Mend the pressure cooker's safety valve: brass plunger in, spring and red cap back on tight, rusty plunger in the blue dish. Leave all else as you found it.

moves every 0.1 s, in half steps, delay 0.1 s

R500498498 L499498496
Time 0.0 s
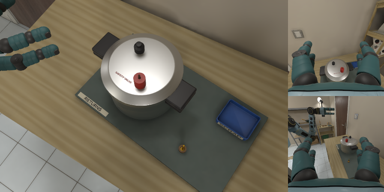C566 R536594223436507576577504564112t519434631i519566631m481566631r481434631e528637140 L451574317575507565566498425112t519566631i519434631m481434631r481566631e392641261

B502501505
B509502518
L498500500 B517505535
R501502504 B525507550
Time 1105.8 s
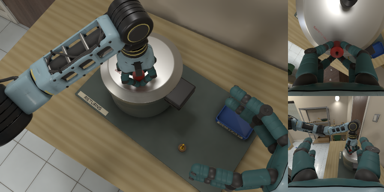C566 R522593277414507551551504586112t519434631i519566631m481566631r481434631e542637196 L488650331500600500598500519012t519516630i519488630m481496630r481507631e425612291

Lt500493498
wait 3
Lt500495499i500509497m500508496r500491496
Lt500498500i500503499m500503499r500497499
Lt500501500i500499500m500499500r500501500
Lt500503500i500497500m500497500r500503500
Li500497500m500497500r500503500
Lt500502500
Lm500498500r500502500
Lt500499500
Lt500496500
Lr500501500
hold
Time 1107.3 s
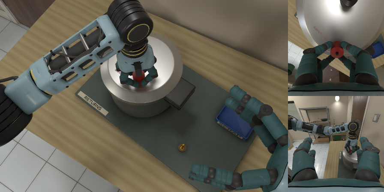C566 R522593277414507551551504586112t519434631i519566631m481566631r481434631e542637196 L488650331500600500598500519016t519517631i519485631m481491630r481512631e425612291

Lt500497499r500502500
Lt499500500i500505500m500503501r500496500
Lt500501500
Li500505500m500504500
Li500499500r500495500
Lt500498500i500503499m500503499r500497499
Lt500494498i500510496m500509496r500490496
Lt500490496i500517492m500515492r500485492
hold
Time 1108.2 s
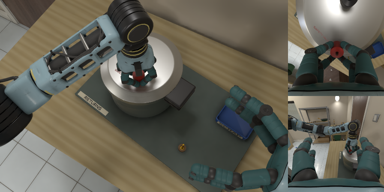C566 R522593277414507551551504586112t519434631i519566631m481566631r481434631e542637196 L488650331500600500598500519012t519516630i519488631m481495631r481508631e425612291

Lt499493498i500513495m500512494r500488494
Lt499493498i500513495
Lt499494498i500512495m500508496
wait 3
Lt500495499i500509497m500506497r500493497
Lt500498500i500503499m500502499r500497499
Lt500501500i500499500m500499500r500501500
Lt500503500i500497500m500497500r500503500
Lt500504500i500497500m500496500r500504500
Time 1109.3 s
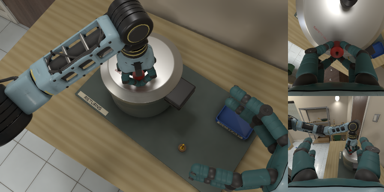C566 R522593277414507551551504586112t519434631i519566631m481566631r481434631e542637196 L488650331500600500598500519015t519518631i519487631m481497629r481507630e425612291

hold
hold
Lt500497500r500502500
Lt500495500m500499500
hold
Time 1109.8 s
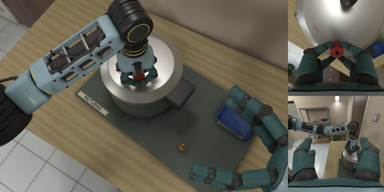C566 R522593277414507551551504586112t519434631i519566631m481566631r481434631e542637196 L488650331500600500598500519017t519518631i519485631m481494629r481510630e425612291

hold
Lt500498499
Lt499500500i500505500m500501502r500498501
hold
Li500506500r500497501
Li500500499m500501500r500495500
Li500502499r500496500
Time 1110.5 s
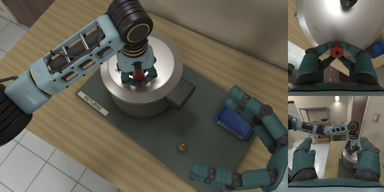C566 R522593277414507551551504586112t519434631i519566631m481566631r481434631e542637196 L488650331500600500598500519015t518518631i519486632m481494631r481509632e425612291

Lt500495498i500509496m500507496r500493496
Lt500491497i500515494m500513494r500488494
Li500515494r500488494
Lr500488494
Lt500492497m500507496r500491495
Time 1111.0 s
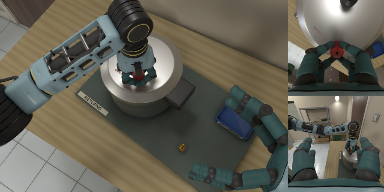C566 R522593277414507551551504586112t519434631i519566631m481566631r481434631e542637196 L488650331500600500598500519011t519516630i519489631m481499629r481505630e425612291

Li500514494
Lm500509495r500490495
Li500515494m500510495r500489495
Lt500491497i500516493m500511494r500488494
hold
Lm500512493r500487493
hold
Lt500495499i500508497m500506497r500493497
Lt500501500i500501500m500500501r500499500
Lt500502500i500498500m500498500r500502500
Lt500504500i500496500m500496500r500504500
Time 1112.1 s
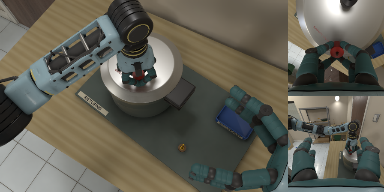C566 R522593277414507551551504586112t519434631i519566631m481566631r481434631e542637196 L488650331500600500598500519015t519518631i519487632m481498630r481507630e425612291

Lm500496500r500504500
Lm500496500r500504500
Lt500499500m500496500r500504500
Lt500496500
hold
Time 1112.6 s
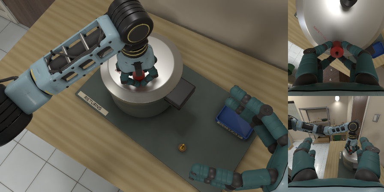C566 R522593277414507551551504586112t519434631i519566631m481566631r481434631e542637196 L488650331500600500598500519018t519519631i519484631m481493629r481511630e425612291

Lm500499500r500501500
Lm500501500r500499500
Lt500498499m500501500
Lt499500500i500506500m500501502r500498501
Lt499501500m500501502r500497501
Li500506500m500502502
Li500500499m500502500r500495500
Lm500502500r500494500
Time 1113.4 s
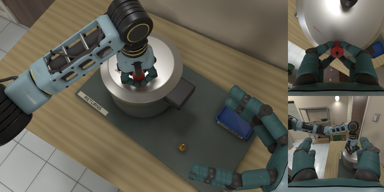C566 R522593277414507551551504586112t519434631i519566631m481566631r481434631e542637196 L488650331500600500598500519016t519518631i519487632m481494631r481509632e425612291

Li500504499m500502499r500498499
Lt500495498i500512496m500509496r500493496
Lt500491497i500518493m500515492r500487493
Lt500490496i500518492m500516491r500485492
Lt500493498i500514494m500512494r500488494
Lt500492498i500515494m500507497
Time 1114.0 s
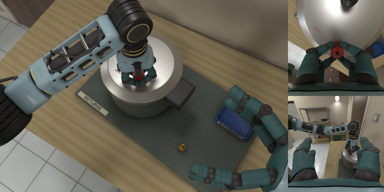C566 R522593277414507551551504586112t519434631i519566631m481566631r481434631e542637196 L488650331500600500598500519011t519516630i519490631m481500629r481506630e425612291

Lt500492497i500516493m500510494r500488494
Lt500491497i500518492m500512493r500486493
Lt499492497i500516493m500511494r500488494
Lt499491497i500518492m500512493r500486493
Li500518491m500513492
Lt500494498i500514494m500509495r500490495
Lt500493498
Lt500494498i500511495m500507496r500492496
Lt500498500i500504499m500503499r500497499
Lt500501500i500499500m500499500r500501500
Lt500503500i500497500m500497500r500503500
Lt500504500i500497500m500496500r500504500
Lr500504500
Lt500501500m500497500
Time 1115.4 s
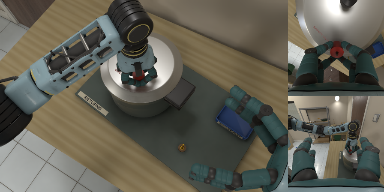C566 R522593277414507551551504586112t519434631i519566631m481566631r481434631e542637196 L488650331500600500598500519019t519521631i519485632m481496629r481510630e425612291

Lt500497500i500499499r500502500
Lt500495500i500499499r500502500
hold
Lm500499500
Lt499498499
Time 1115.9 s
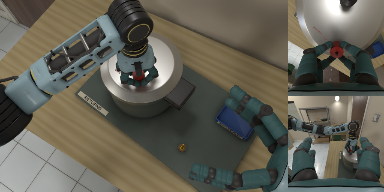C566 R522593277414507551551504586112t519434631i519566631m481566631r481434631e542637196 L488650331500600500598500519016t519517631i519484631m481494629r481512630e425612291

Lt499500500i500505500m500500502r500498501
hold
Li500505500m500501502r500497501
Li500499500m500501501r500496500
Lr500495500
Li500502499
Lt500495499i500510497m500507497r500492497
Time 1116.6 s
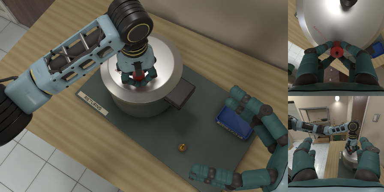C566 R522593277414507551551504586112t519434631i519566631m481566631r481434631e542637196 L488650331500600500598500519014t518517631i519487631m481495631r481509632e425612291

Lt500491497i500516494m500514493r500487493
Lt500490496i500517493m500516491r500485491
Lt500491497i500513495m500513494r500487494
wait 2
Lm500509495r500490495
Lt500494498i500510496m500507496r500492496
Lt500498500i500503499m500502499r500498499
Lt500501500i500499500m500499500r500501500
Lt500503500i500497500m500497500r500504500
Lt500505500i500495500m500495500r500505500
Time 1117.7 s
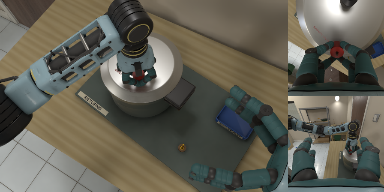C566 R522593277414507551551504586112t519434631i519566631m481566631r481434631e542637196 L488650331500600500598500519014t519517631i519487631m481498630r481506631e425612291

hold
Lt500502500
Lt500497499m500498500r500502500
Lt500495499m500498500r500502500
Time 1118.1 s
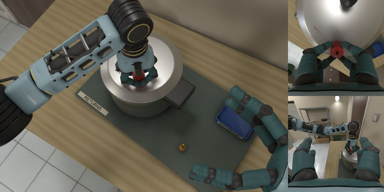C566 R522593277414507551551504586112t519434631i519566631m481566631r481434631e542637196 L488650331500600500598500519022t519521631i519483631m481494630r481510630e425612291

Lt500496500
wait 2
Lt499501501i500506500m500501502r500498501
Lt499501500m500502501r500497501
Li500506500m500503501r500496501
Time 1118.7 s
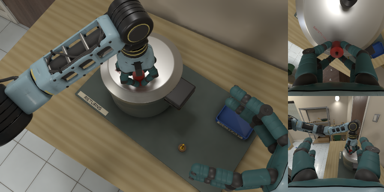C566 R522593277414507551551504586112t519434631i519566631m481566631r481434631e542637196 L488650331500600500598500519017t519518631i519485631m481493631r481511631e425612291

Li500501500r500495500
Lr500494499
Lt500495499i500508497m500506497r500493497
Lt500491497i500515493m500513493r500488493
Lt500488495i500520490m500518490r500483490
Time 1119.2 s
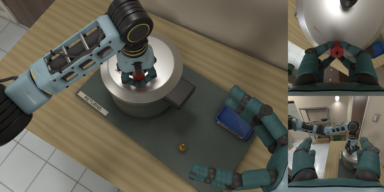C566 R522593277414507551551504586112t519434631i519566631m481566631r481434631e542637196 L488650331500600500598500519013t518517631i519488631m481495631r481508631e425612291

Lt500493497i500514494m500512494r500488494
Lm500506497r500492497
Lt500494498m500508496r500491496
Li500513495
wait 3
Lt500495499i500509497m500506497r500493497
Lt500498500i500503499m500502499r500498499
Lt500501500i500499500m500499500r500501500
Lt500503500i500497500m500497500r500503500
Lt500504500i500497500m500496500r500504500
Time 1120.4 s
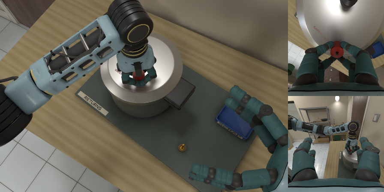C566 R522593277414507551551504586112t519434631i519566631m481566631r481434631e542637196 L488650331500600500598500519015t519518631i519487631m481498630r481507630e425612291

hold
Lt500501499
Lt500497499i500499499r500502500
Lt500495500m500499500
Lm500499500
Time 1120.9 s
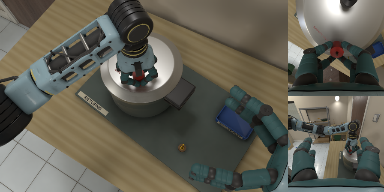C566 R522593277414507551551504586112t519434631i519566631m481566631r481434631e542637196 L488650331500600500598500519018t519518630i519484631m481495630r481510630e425612291

Lt500497500
hold
Lt499501500i500504500m500501501r500498501
hold
Lr500497501
Lt500501500i500499500m500501501r500495500
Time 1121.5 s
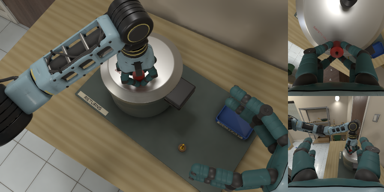C566 R522593277414507551551504586112t519434631i519566631m481566631r481434631e542637196 L488650331500600500598500519016t518518631i519486631m481495631r481510632e425612291

Lr500494500
Lt500498500i500505499m500503499r500495498
Lt500493498i500512496m500510495r500489494
Lt500492497i500513495m500512493r500488493
Lt500492498i500513495m500512494r500487494
Lt500493498
Lt500492498i500513495r500490495
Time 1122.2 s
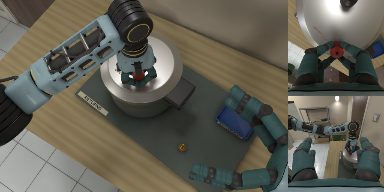C566 R522593277414507551551504586112t519434631i519566631m481566631r481434631e542637196 L488650331500600500598500519012t519516630i519488630m481498629r481505630e425612291

L496498500t500493498i500512496r500490495
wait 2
Lt500491497i500514494m500511494r500487493
Lt500493498i500511495m500509496r500490495
Lt500498499i500504498m500503498r500496498
Lt500501500i500499500m500499500r500501500
Lt500503500i500497500m500496500r500503500
Lt500504500i500496500m500495500r500504500
Lm500496500
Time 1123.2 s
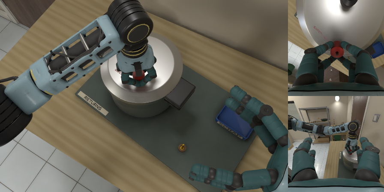C566 R522593277414507551551504586112t519434631i519566631m481566631r481434631e542637196 L488650331500600500598500519017t519519631i519486631m481496629r481508630e425612291

Lr500503500
Lt500498500m500498500r500503500
Lt500495500
Lt500496500
hold
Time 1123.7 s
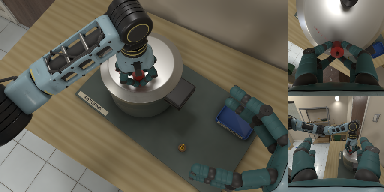C566 R522593277414507551551504586112t519434631i519566631m481566631r481434631e542637196 L488650331500600500598500519018t519518631i519484631m481493629r481510630e424612291

Lt500498500
Lt499500500i500505500m500501502r500498501
Lt499501500
Li500505500m500502501r500497501
Li500502500m500503500r500496500
Li500500499r500495500
Lt500497499i500505498m500504498r500495498
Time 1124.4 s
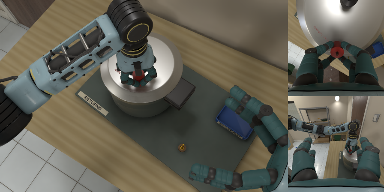C566 R522593277414507551551504586112t519434631i519566631m481566631r481434631e542637196 L488649331500600500598500519016t518519631i519487631m481494631r481509632e424612291

Lt500493498i500512496m500510495r500489495
Lt500489496i500518492m500516491r500483491
Lt500491497i500515494m500514493r500485492
Lt500494498i500511495m500511495r500488494
Lt500492497i500514494
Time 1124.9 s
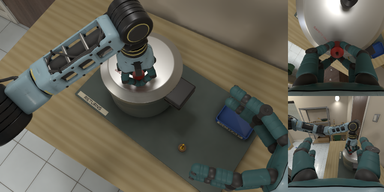C566 R522593277414507551551504586112t519434631i519566631m481566631r481434631e542637196 L488650331500600500598500519011t519516630i519489631m481499629r481506630e424612291

Li500515493m500511494r500487493
Lt500493497i500513494m500509495r500489494
Lt500492497i500515493m500511494r500487493
Lt499491497i500516492m500512493r500486492
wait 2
Lt500495499i500508497m500506497r500493497
Lt501500500i500499500m500500501r500500501
Lt500502500i500498500m500498500r500502500
Lt500503500i500497500m500496500r500504500
hold
Lt500502500m500497500r500503500
Li500499500m500497500r500503500
Lt500498500
Lt500495500
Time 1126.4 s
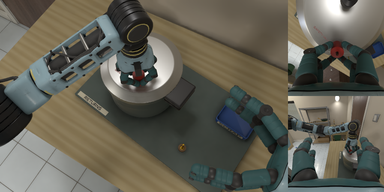C566 R522593277414507551551504586112t519434631i519566631m481566631r481434631e542637196 L488650331500600500598500519018t519520630i519486631m481495629r481510630e424612291

hold
Lm500501500
Lt500497499m500501500
Lt499501500i500504500m500500502r500498501
Lm500501502
Li500504500
Li500499500m500502501r500496500
Lr500495500
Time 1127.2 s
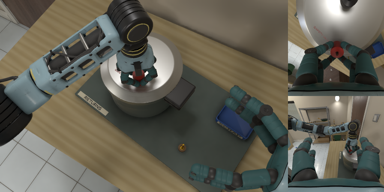C566 R522593277414507551551504586112t519434631i519566631m481566631r481434631e542637196 L488649331500600500598500519016t518518631i519486631m481495632r481509632e424612291

hold
Lt500498499i500504498m500504498r500496498
Lt500494498i500511496m500511495r500490495
Lt500490497i500517493m500517491r500484492
Li500515494m500515492
Lt500493498i500511496m500509495r500490495
Lt500492497i500512495m500510494r500489494
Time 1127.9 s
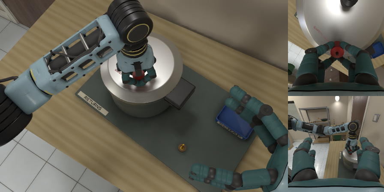C566 R522593277414507551551504586112t519434631i519566631m481566631r481434631e542637196 L488650331500600500598500519011t519516630i519489630m481499630r481506630e424612291

Lt500493498m500510495r500490495
Lt500492497i500514494m500511494r500488494
Lt500491497i500515493m500513493r500486493
Li500516493m500513492r500486492
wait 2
Lt499493497i500512495m500510494r500489494
Lt500498499i500504498m500503498r500496498
Lt500501500i500499500m500499500r500501500
Lt500503500i500497500m500496500r500503500
Lt500504500i500497500m500496500r500504500
hold
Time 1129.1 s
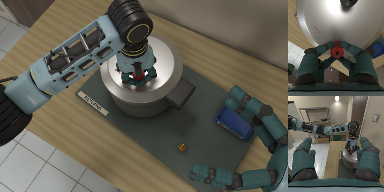C566 R522593277414507551551504586112t519434631i519566631m481566631r481434631e542637196 L488650331500600500598500519016t519519630i519487631m481498629r481508630e424612291

Li500498500
Lt500497500r500502501
Lt500495500m500499501
Lm500499501
Lt500497500r500501500
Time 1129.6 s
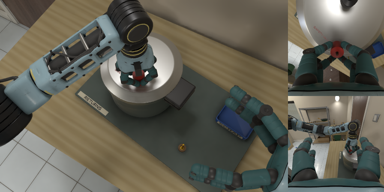C566 R522593277414507551551504586112t519434631i519566631m481566631r481434631e542637196 L488650331500600500598500519016t519517631i519484631m481495630r481511630e425612291

Lm500499500r500501500
Lt499501501i500504501m500501502r500497501
Lt499502501
Li500504500m500501501
Li500501500r500494500
Lt500496499i500505498m500505498r500494498
Lt500491497i500512495m500512494r500488494
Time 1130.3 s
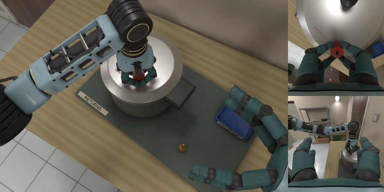C566 R522593277414507551551504586112t519434631i519566631m481566631r481434631e542637196 L488649331500600500598500519016t518519631i519487632m481495632r481509632e425612291

Lt500487495i500518492m500518490r500482490
Lt500490496i500515493m500515491r500485491
Lt500492498i500513495m500510495r500490495
Lt500493498
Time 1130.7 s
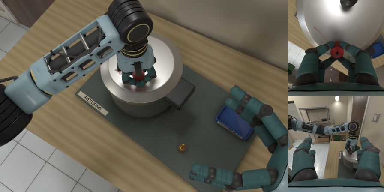C566 R522593277414507551551504586112t519434631i519566631m481566631r481434631e542637196 L488650331500600500598500519011t519516631i519489631m481500630r481506630e425612291

Li500512495
Lt500491497i500514494m500511494r500488494
Lt499490496i500516492m500513492r500486492
Lt499489496m500514492r500485492
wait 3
Lt500495498i500508496m500507496r500492496
Lt500501500i500501500m500500499r500500499
Lt500502500i500498500m500498500r500502500
Lt500504500i500496500m500496500r500505500
Lm500496500
Li500497500m500495500r500504500
Lr500504500
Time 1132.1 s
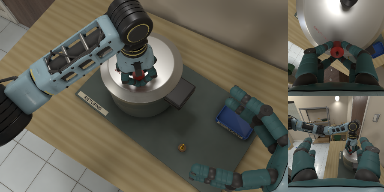C566 R522593277414507551551504586112t519434631i519566631m481566631r481434631e542637196 L488650331500600500598500519019t519520631i519485631m481496630r481509630e424612291

Lt500497500
Lt500496500
Lm500499501r500501501
Lt500498500r500500501
Lt500498500
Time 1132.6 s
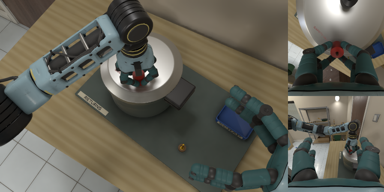C566 R522593277414507551551504586112t519434631i519566631m481566631r481434631e542637196 L488650331500600500598500519017t519517631i519484631m481493630r481512631e425612291

Lt500501500i500505500m500502501r500497501
Lr500496501
Lr500496500
Li500500499r500494500
Li500502499r500497499
Lt500495499i500509497m500508497r500491496
Lt500490497i500515494m500514493r500485492
Lt500489496i500518492m500517490r500482490
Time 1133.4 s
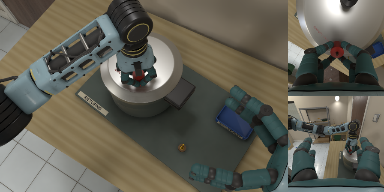C566 R522593277414507551551504586112t519434631i519566631m481566631r481434631e542637196 L488650331500600500598500519013t519517631i519488631m481496631r481509631e424612291

Lt499494498i500512495m500511494r500488494
Lt499493497i500513494r500489495
Lt499492497i500515494m500511494r500487494
Lt500493498i500512495m500509496r500490495
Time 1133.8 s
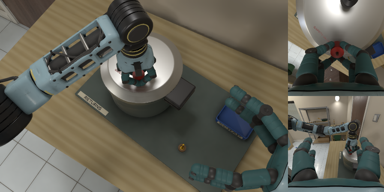C566 R522593277414507551551504586112t519434631i519566631m481566631r481434631e542637196 L488650331500600500598500519011t519516630i519489630m481499629r481506630e424612291

Lt500492498i500514494m500510495r500488494
Lt500493498i500512495m500509496r500490495
Lt499492497i500515494m500511494r500487494
Lt499493498i500513495m500510495r500489495
Lt500494498i500510496m500508496r500491496
Lt500498500i500504499m500503499r500497499
Lt500501500i500499500m500499500r500501500
Lt500503500i500497500m500497500r500503500
Lt500504500i500496500m500496500r500504500
hold
